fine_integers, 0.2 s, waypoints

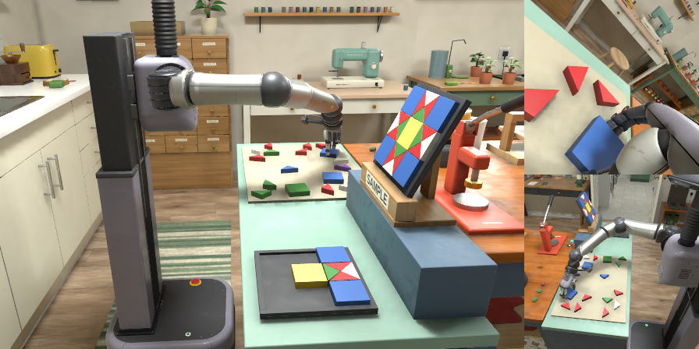R 569 70 826, 0 0 -100, 38 92 0, 56, tips 13 4 105, 19 73 106, 5 72 105, -8 34 55. Base. Camera 251 -1303 1269, 6 93 -36, 100 -6 0
56897,6967,82572,6118,30805,27,5607,1309,399,10465,1948,7305,10571,500,7226,10520,-846,3381,5535,0,0,0

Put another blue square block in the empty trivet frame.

56906,6961,82574,6119,30804,26,5583,1301,337,10467,1949,7097,10571,501,7261,10505,-848,3380,5544,12,5,-6
